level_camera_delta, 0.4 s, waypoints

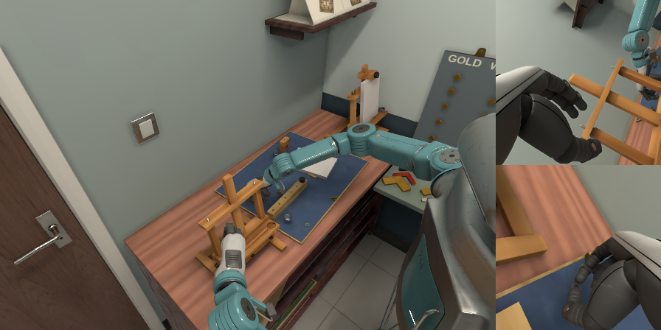R -14 858 800, 0 100 0, -97 0 24, 3, tips 18 34 106, 19 59 108, 6 44 65. L -82 614 423, -27 73 62, -12 62 -78, 42, tips 15 -18 124, 24 -76 126, 6 -76 126. Base. Camera 1696, -4 64 77, 100 6 0

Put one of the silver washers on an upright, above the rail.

R478351524497498498497t500503498i500497498m500500501 L500500500t500500500i500500500m500499500
